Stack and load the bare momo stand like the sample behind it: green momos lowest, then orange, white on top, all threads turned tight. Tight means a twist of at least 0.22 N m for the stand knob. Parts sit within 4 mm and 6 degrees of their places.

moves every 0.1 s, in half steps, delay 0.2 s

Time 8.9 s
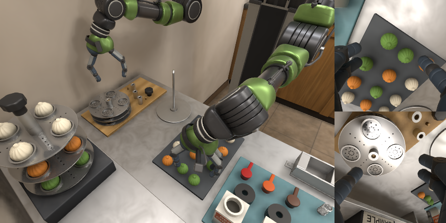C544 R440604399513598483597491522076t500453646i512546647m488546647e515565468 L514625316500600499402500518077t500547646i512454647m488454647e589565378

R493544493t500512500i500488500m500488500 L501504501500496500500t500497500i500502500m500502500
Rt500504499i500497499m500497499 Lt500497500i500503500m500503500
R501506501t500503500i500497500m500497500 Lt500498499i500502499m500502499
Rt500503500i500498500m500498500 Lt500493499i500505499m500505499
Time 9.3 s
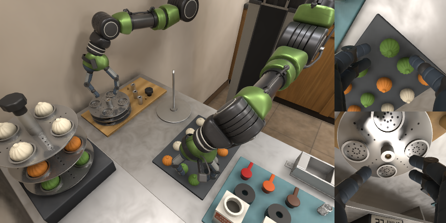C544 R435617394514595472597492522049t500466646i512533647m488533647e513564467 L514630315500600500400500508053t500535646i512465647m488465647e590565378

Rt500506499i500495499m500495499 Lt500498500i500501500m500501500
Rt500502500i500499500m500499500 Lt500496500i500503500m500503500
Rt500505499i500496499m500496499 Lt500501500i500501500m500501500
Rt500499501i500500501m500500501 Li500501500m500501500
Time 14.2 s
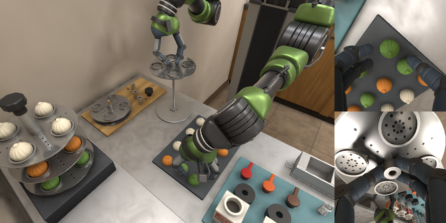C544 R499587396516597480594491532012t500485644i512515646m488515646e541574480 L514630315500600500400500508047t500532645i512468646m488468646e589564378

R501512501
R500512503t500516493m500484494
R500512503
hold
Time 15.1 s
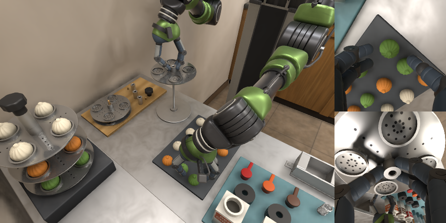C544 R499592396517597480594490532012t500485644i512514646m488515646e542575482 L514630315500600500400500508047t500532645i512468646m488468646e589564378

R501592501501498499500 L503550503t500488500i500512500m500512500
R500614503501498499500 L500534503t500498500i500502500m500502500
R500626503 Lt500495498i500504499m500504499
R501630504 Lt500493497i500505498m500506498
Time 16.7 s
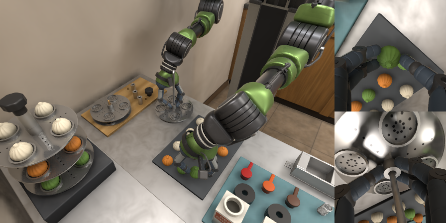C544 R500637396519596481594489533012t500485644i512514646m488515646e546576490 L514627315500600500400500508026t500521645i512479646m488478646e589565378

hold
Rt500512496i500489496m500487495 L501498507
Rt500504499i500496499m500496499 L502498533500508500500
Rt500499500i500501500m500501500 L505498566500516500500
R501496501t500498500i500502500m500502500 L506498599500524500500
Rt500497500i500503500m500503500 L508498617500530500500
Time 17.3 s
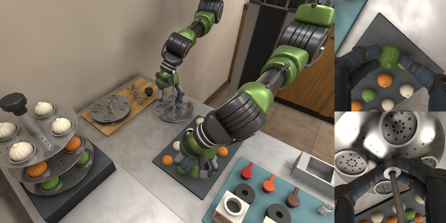C544 R499637396519596481594489533013t500484644i512514646m488515646e546576490 L514627317500600500400500509026t500521645i512479646m488478646e590565379

R501494501t500496500i500504500m500504500 L509498627500532500500
R500490503t500490500i500512500m500511500 L510500629500534500500
R500480506i500510500m500509500 L509500630500534500500
R497470514500502500500t500494501 L509500630500534500500
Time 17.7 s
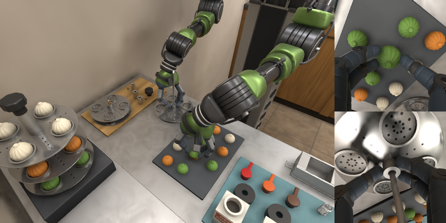C544 R499636396519596481594489533020t500481645i512517646m488518647e545576490 L515627335500600500403500525026t500521645i512479646m488478646e596570389

R487460538497514500500t500497501 L509500630503534500500
R476456561493526501500 L509500630503532500500
R449464557492536503500 L509500630503532500500
R425478538492540503500 L508500631500532500500
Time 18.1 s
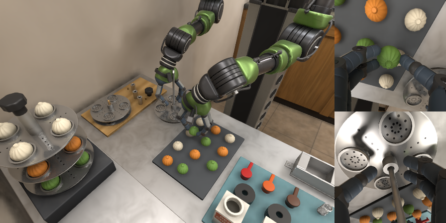C544 R499633398518596481594489533037t500473645i512527646m488527647e546576491 L516627354500600499409501541026t500521645i512479646m488478646e603574400

R404486517492542503500 L502504629500526500500
R395488506492542503500 L493508626500520500500
R391486499490542504500 L479516615
R395486500492538506500 L472522599
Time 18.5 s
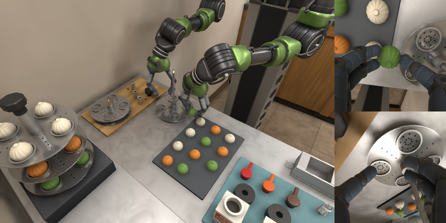C544 R488627406512595472599491510038t500472646i512527646m488527647e548576494 L518627379500600499419501559026t500521645i512479646m488478646e610576407

R412492500494528503500 L478532565
R432498500497514503500 L489536534
R460502500 L497532511
L500522503
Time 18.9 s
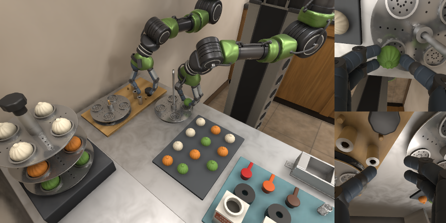C544 R469625406503594466599493489038t500472646i512527646m488527647e542576488 L514631396501600499422501563026t500521645i512479646m488478646e611576409

R496500501 L501510501501500501500
L503504500
L503500500
hold
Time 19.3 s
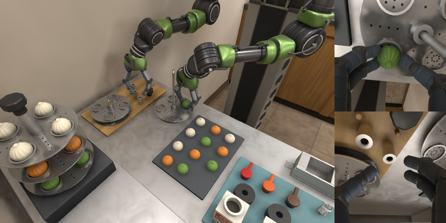C544 R464626406502594465599493486038t500472646i512527646m488527647e540575486 L513636398500600500422500563026t500521645i512479646m488478646e611576409

hold
R503526500t500509500i500492500m500492500 Lt500497499i500503499m500503499
R504550499t500512500i500489500m500488500 L501496501t500499500i500501500m500501500
R504554499t500512500i500489500m500488500 L501494501t500502500i500498500m500498500
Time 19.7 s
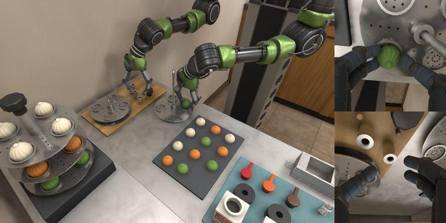C544 R464626406501594465599493486038t500472646i512527646m488527647e540575486 L513636398500600500422500563026t500521645i512479646m488478646e611576409

R503538500t500506500i500490500m500495500 L501490501t500503500i500497500m500497500
Rt500505500i500495500m500495500 L501476501t500504500i500496500m500496500
Rt500502499i500501500m500499499 L504460496t500508500i500492500m500492500
Rt500509496i500497498m500493497 L520454469500498500500t500508500
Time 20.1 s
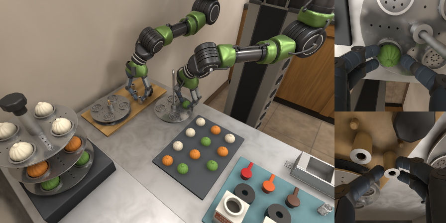C544 R464634406502594465599493486015t500483646i512515647m488516647e539575486 L513635398500600500422500563030t500524645i512477646m488476646e611576409

R501500501501500499500t500515493i500491496m500488495 L537462435500492500500i500494500
R500494500507500496500t500513494i500490496 L546478402500484500500
R500486497513498493500t500511496 L548490384500476500500
R500466497t500511495i500489496 L542498375500470500500
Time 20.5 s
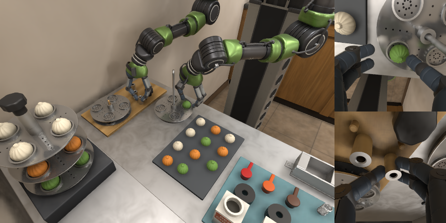C544 R464634406502594466599493486011t500487644i512515646m488515646e539575486 L517628391500600500421500561045t500532645i512470646m488469646e612576409

R499448501t500512495m500488496 L535500371499468499500
R489426511501500499500 L529500368499468499500
R476410524 L526500368499468499500
R466402531t500514494i500488495m500487495 L524498368499468499500
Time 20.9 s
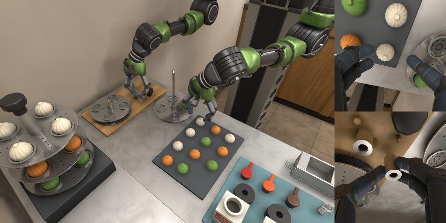C544 R464629406505595470599491487010t500487644i512514646m488515646e537575483 L523628369500600501412500547046t500532645i512469646m488469646e613576407

R461402537t500516493i500486495m500485494 L522500367499468499500
R461408534 L521500368497468500500
R463418531 L519504373497468500500
R476444521m500486494 L517506392497474500500
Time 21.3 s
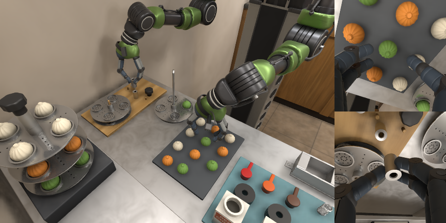C544 R458613411505595470599490487010t500487644i512514646m488514646e535574483 L527628346500600501404500529046t500532645i512469646m488469646e608575401

R489470514 L514510421500480500500
Rt500514494i500488495m500487495 L508508455500488500500
L506504480
L501498496497498500500
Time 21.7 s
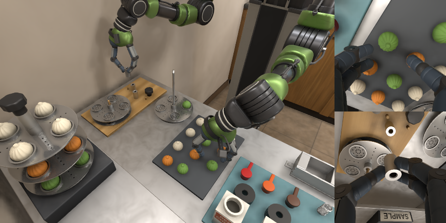C544 R454604414505595470599490487010t500487644i512514646m488514646e532573482 L529629329500600501401500514046t500532645i512469646m488469646e603573392

L501498501
hold
hold
L501526501t500492500i500508500m500508500
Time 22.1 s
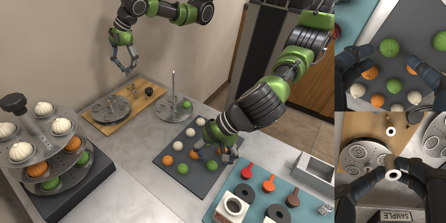C544 R454604414505595471599490487010t500487644i512514646m488514646e532573482 L529630327500600500401500513046t500532645i512469646m488469646e602572391

L501550501t500489500i500511500m500512500
L501552501t500489500i500511500m500512500
L501534501t500498500i500501500m500501500
L501516501t500495499i500504499m500504499
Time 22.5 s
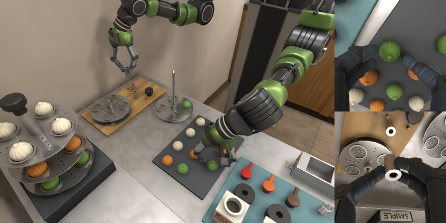C544 R454604414505595471599490487010t500487644i512514646m488514646e532573482 L529635327500600500401500513032t500525645i512476646m488476647e602572391

Lt500500501i500499500m500501500
L501498501t500496499i500503499m500505499
L501492501t500494498i500505499m500507499
L501478501t500492497i500506499
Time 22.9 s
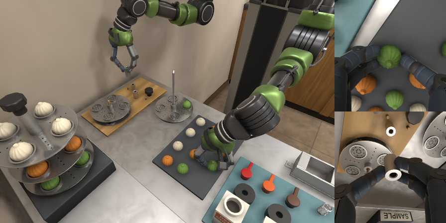C544 R454604414505595470599490487010t500487644i512514646m488514646e532573482 L529638327500600500401500513027t500522645i512478646m488478646e602572391

L497464506500502500500t500493498
L480446528500508500500
L459438555500518500500m500507498
L437448581500524500500
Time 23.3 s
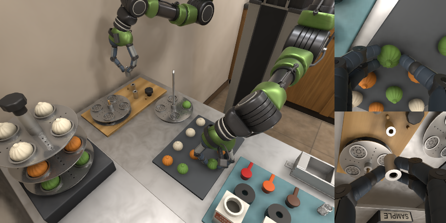C544 R454604414505595471599490487010t500487644i512514646m488514646e532573482 L529634327500600500401500513025t500521645i512479646m488479647e602572391

L421466596500528500500
L414484606500528500500
L411492609501528501500
L413496611501528501500
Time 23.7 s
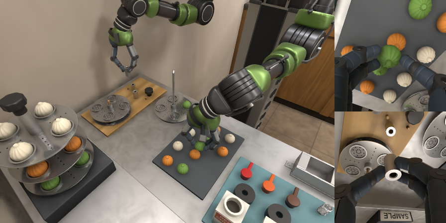C544 R454604414505595471599490487010t500487644i512514646m488514646e532573482 L518626341500600499404501527025t500521645i512479646m488479647e600572394

L413498611501528501500
L413498611501526501500
Rt500513495 L413498611501524501500
L414498612
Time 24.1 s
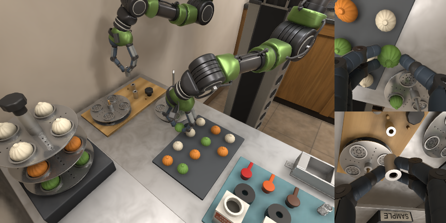C544 R454604414505595471599490487010t500487644i512514646m488514646e532573482 L505626358500600499409501541025t500521645i512479646m488479647e594571396

L417498615
L428502620
L441504625
L462506632
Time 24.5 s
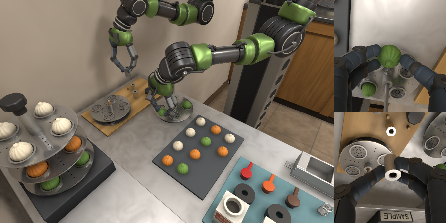C544 R454604414505595471599490487010t500486645i512514646m488514646e532573482 L488626379500600500413500550025t500521645i512479646m488479647e586569399

Rt500513495m500488495 L486510633
L525514623
L560516602
L589516558
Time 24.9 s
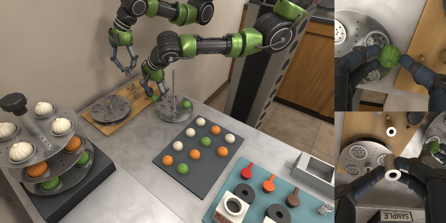C544 R453604414505595470599490487010t500486645i512514646m488514646e532573482 L482628402500600500413500550025t500521645i512479646m488479647e582568405

L600514515
L576524494
L542532491
L514532494
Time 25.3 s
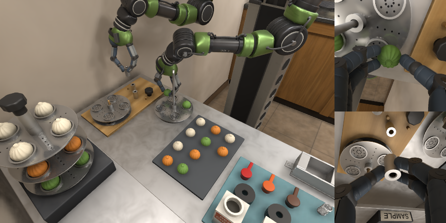C544 R454604415505595470599490487010t500486645i512514646m488514646e532573482 L494630411500600500413500550025t500521645i512479646m488479647e596573409

L503522497
hold
L501502501
hold
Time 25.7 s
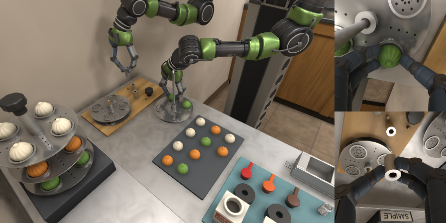C544 R453604414505595471599490487010t500486645i512514646m488514646e532573482 L499635410500600500413500550025t500521645i512479646m488479647e600574409

hold
hold
hold
hold
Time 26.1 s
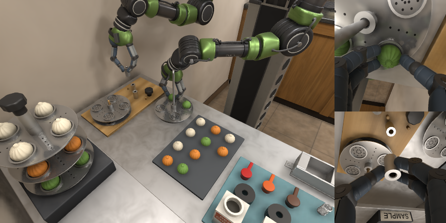C544 R454604414505595470599490487010t500486645i512514646m488514646e532573482 L499636410500600500413500550025t500521645i512479646m488479647e600574409

L501498501t500495499i500504499m500505498
L501496501t500498500i500501500m500502500
Lt500501500i500499500m500499500
L503490500t500502500i500498500m500497500
L503474500t500503500i500496500m500496500
L497458503t500504500i500495500m500495500
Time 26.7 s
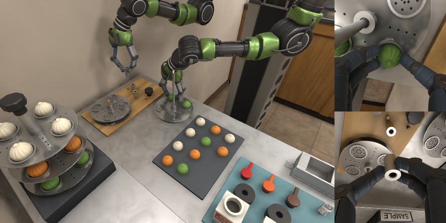C544 R454604414505595470599490487010t500486645i512514646m488514646e532573482 L499635410500600500413500550027t500522645i512479646m488479647e600574410

R503498500 L469448514t500508500i500492500m500491500
L436448521t500507500i500493500
L414462496t500506500
L408478459
